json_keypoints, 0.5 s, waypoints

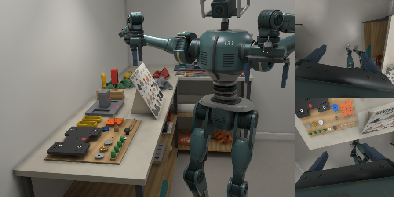R 350 -325 388, 0 -1 -100, -91 -42 0, 110. L 476 325 392, 0 0 -100, 0 -100 0, 110. Base. Camera 1488 565 673, -76 -56 -32, -58 81 -4
{"right": {"points": [349.9, -324.0, 508.2, 409.2, -297.4, 388.2, 291.3, -352.3, 388.2]}, "left": {"points": [476.1, 325.1, 512.0, 476.2, 260.1, 392.0, 476.2, 390.1, 392.0]}, "base": [0.0, 0.0, 0.000]}

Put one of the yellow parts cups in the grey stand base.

{"right": {"points": [366.5, -382.9, 447.9, 398.1, -369.3, 327.9, 335.7, -398.3, 327.9]}, "left": {"points": [476.2, 325.3, 511.8, 476.2, 260.3, 391.8, 476.3, 390.3, 391.8]}, "base": [-0.1, 0.1, 0.000]}
